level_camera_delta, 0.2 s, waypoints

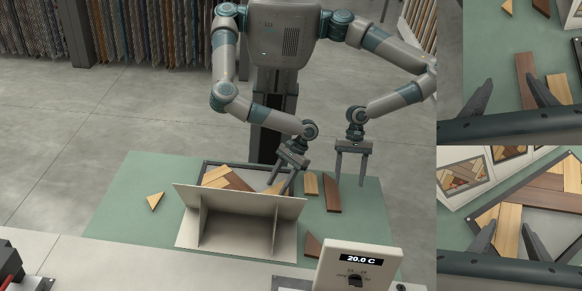R 231 1069 1123, -41 86 -29, -58 -1 81, 59. L 506 1031 1113, -7 88 -46, -99 0 13, 76. Base. Camera 1953, 0 61 79, 100 0 0

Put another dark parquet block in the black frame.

R496487500500500500500 L500500500 B500500500
